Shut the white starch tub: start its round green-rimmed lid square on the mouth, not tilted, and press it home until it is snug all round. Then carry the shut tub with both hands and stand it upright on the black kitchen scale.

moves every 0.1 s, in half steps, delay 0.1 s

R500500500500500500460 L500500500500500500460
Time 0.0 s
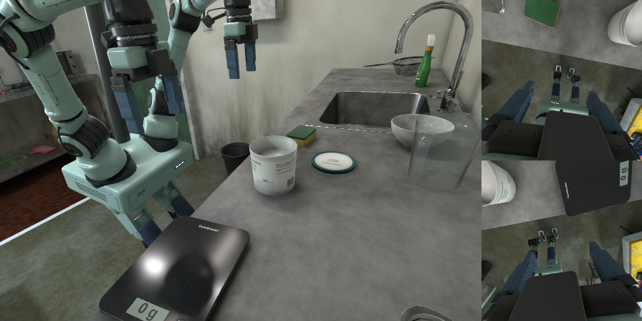C529 R457541367500600500454500411094e390496396 L498538445500600500454500411094e453497502

R511504501498500491460 L505506491492502493460
R528512506494498477460 L516514475482506484460
R545518508490498462460 L525522460472510474460
R553522512487496454460 L529526449465512469460
R557524511486496450482 L531530445463514466484
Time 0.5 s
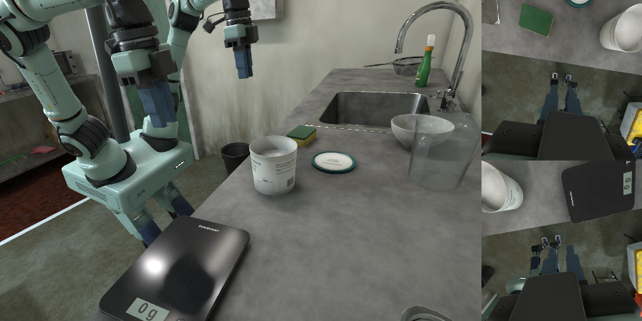C529 R461543367512599497455503411008e387496397 L500540441508599491451496413003e452496504

R558528513486496450500 L531534445462514464500
R558534513488496449500 L531540445462514464500
R557540511488496449500 L531544445462514464500
R555546512488496449500 L531552445462514464500
R555552512488496449500 L531558445462514464500
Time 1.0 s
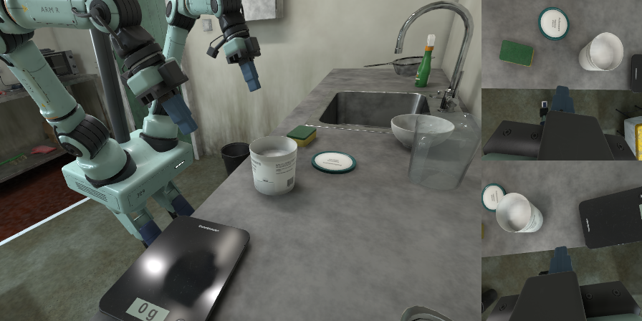C529 R472549369543590489459509409000e377494400 L506547430528590466442488420000e448494512

R555558512488496449500 L531564445462512464500
R555564512488496449500 L529570447462512464500
R549558510488496456500 L524564453465512469500
R536548507491498466500 L516552465472510477500
R525534506494498477500 L512538476480508485500
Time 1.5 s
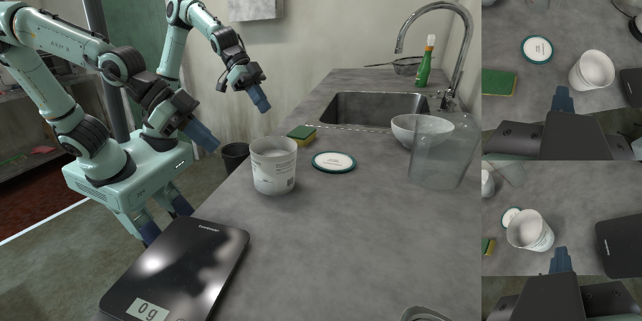C529 R482560372569570484465514407000e373494401 L512559420543570444432484428000e448495514

R519526505495500481500 L509528483486504488500
R515522506496498485500 L505526483490504490500
R516522508496498485500 L498534481491508495500e493496462
R516522508497498487500 L496534482491508495500e483490450
R521530507496498482500 L505534481486506488500e473488427
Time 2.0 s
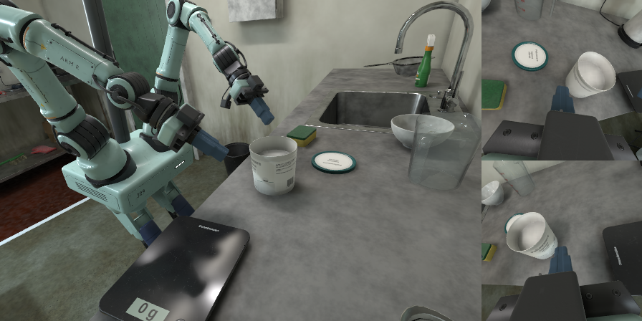C529 R486565373578561483468515406000e376494400 L513565417546562436428483432000e450495511

R529548508493498472500 L518544471478506479500e476498394
R533558507490500467500e551526452 L525548470473504473500
R525546503492500473500e542522457 L527538479479502476500
hold
hold
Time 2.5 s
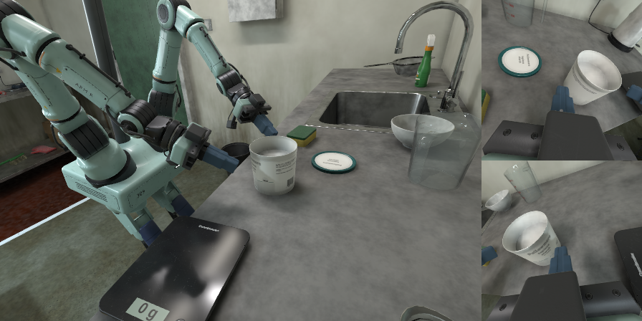C529 R491573374586547482472516405000e384496395 L516574412549547427423483438000e446495493

hold
hold
hold
hold
hold
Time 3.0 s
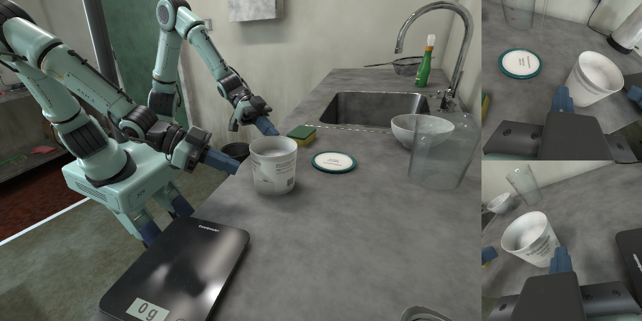C529 R491574374587545482472516405000e385497393 L516574412550546426423483438000e447495491

hold
Re497504492
hold
R512504496 L507502489
R540510486e522528457 L527510466
R566518484 L540518444
R577524488 L539524429
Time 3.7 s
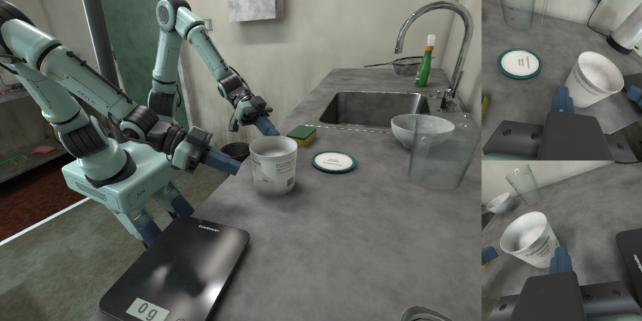C529 R493574374587545482472516405000e385499391 L517574410550546426423483438000e447496489

R571522500 L524522433
R548514513 L506514449
R528506516 L497506470
R514502515 L494502482
R505496506 L490496487
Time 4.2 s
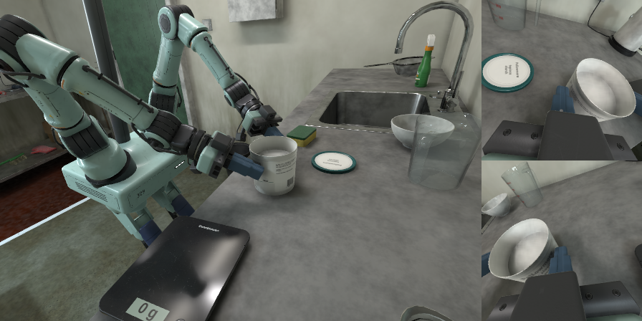C529 R504578373587545482472516405000e394505383 L522578399550546426423483438000e450501478

R493484501 L483484485
R481476492502494499500 L468474479500500500500
R465474482502490499500 L449472471499496498500
R451480473502484499500 L433478463497494500500
R444490468502482499500 L425490460497492500500
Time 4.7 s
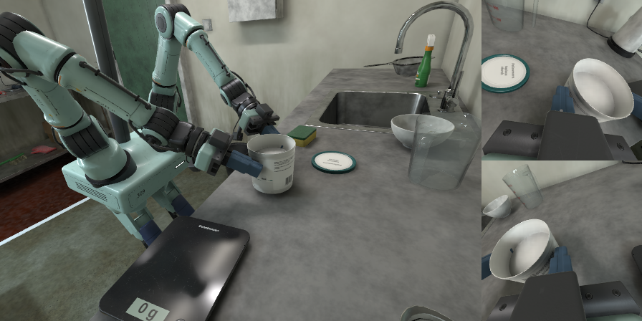C529 R503575372588545483473517405000e391504384 L519575397551546427424484437000e447500478

R442498464502480499500 L423494456497492500500
R444506468502480499500 L425502460498492501500
R449516471502484499500 L433512463
R460520478500488500500 L445518469e443512456
R476518488 L466518479497500500500e463512466
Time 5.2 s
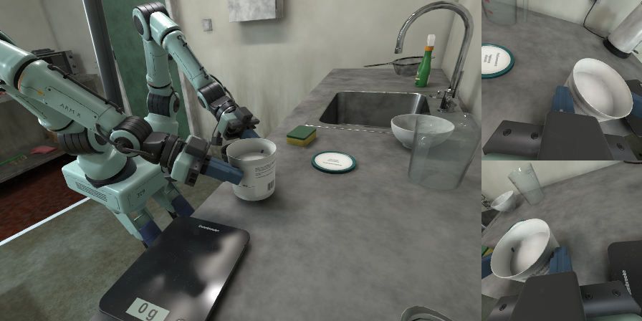C529 R492575365589545493483518403000e379506379 L506575391555546430429483432000e433499470

R488514494 L483512491e481508479
R492508493 L495506504e498502497
R487500487 L509500518500500500500e513496513
R479488473 L524498534e527490527
R468464472 L548496551507496505500e542486541
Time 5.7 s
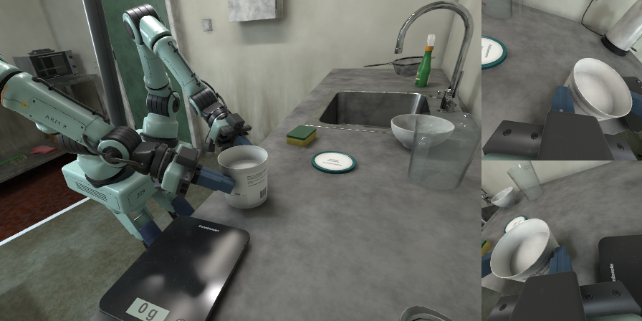C529 R488578362589545495486518403000e374510375 L502578389555545430429482432000e428500466

R460430485 L574500559511492511500e560488547
R461404505 L592504560518486516500e575494550
R470392523 L603508557520484520500e584502549
R493404536498502504500 L598508553520484520500e583508547
R526428546499502508500 L587508546518486516500e576512542
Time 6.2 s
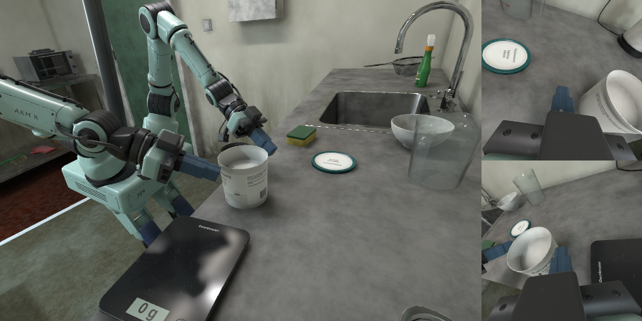C529 R482566360589545495486518403000e360514374 L515578399556554437434483427000e439498474

R553456548498504514500 L571506539515488513500
R566482542500504516500 L552504528512492509500
R570498537500504513500 L538502519508494507500
R566508529500504513500 L525502513507496505500
R562508528499504511500 L521504511504496505500
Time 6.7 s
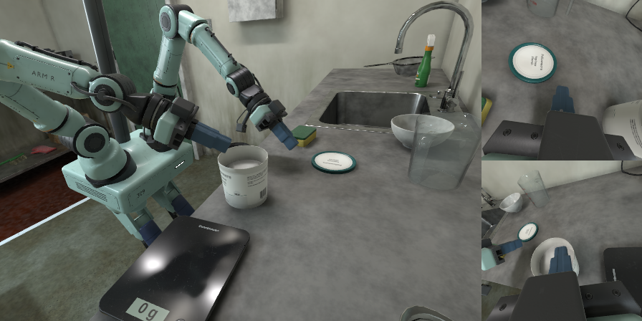C529 R490557368585552493482516403000e368505382 L529579406555565447441485421000e451500481

R558506526499504511500 L520504510504496505500
R554504524497504510500 L519504508
R553502522499504508500 L517502509504498502500
R550504522499504508500 L516502508504498502500
R558508526499506511500 L519502511505496503500
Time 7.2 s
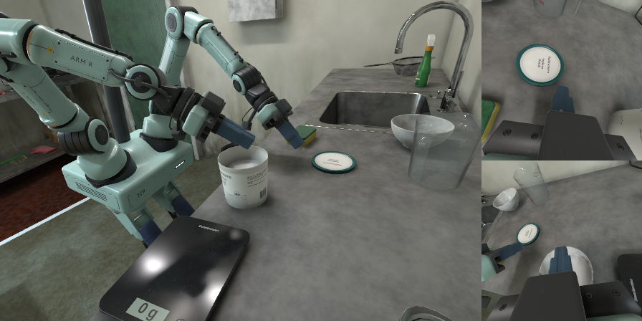C529 R501558373581558491479514403000e383501387 L533580408554567450443485419000e454502482

R578514535497506515500 L525504513507496505500
R601516545496508518500 L534508517508494507500
R619518552497508522500 L538508519508494507500
R627522555497508522500 L543510522509492508500
R623528553497508522500 L547510524510492510500
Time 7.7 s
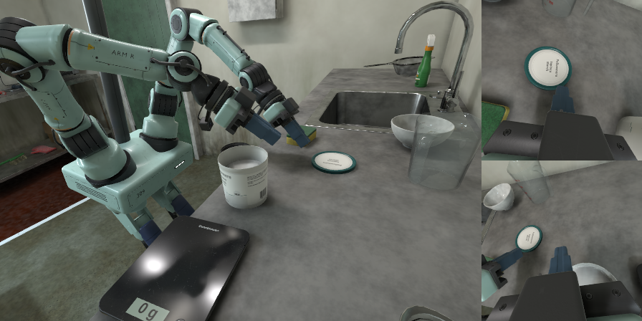C529 R516560379575565487474511404000e399508382 L537581411554571454446487417000e458504483

R614538548498506520500 L552510528511492511500
R602550540498506517500 L560512532511490511500
R591562528497504512500e610578531 L568514535513490513500
R579576517499504508500 L575518538515488513500
R568588505499502506500 L582522543518486516500
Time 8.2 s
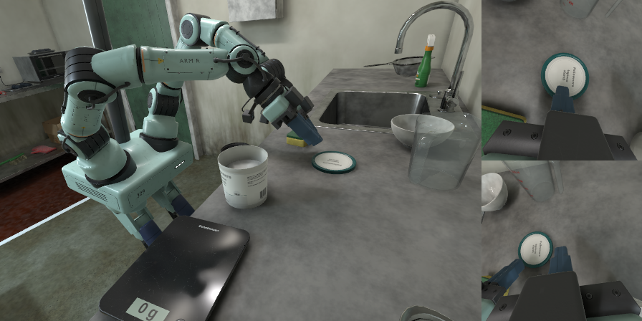C529 R538568388565574483468506405000e426522385 L548583416551578463452490413000e465509483

R559598497 L587524546519486518500
R548594493 L583522544518486516500
R531570494 L559516533
L532508518508494507500
hold
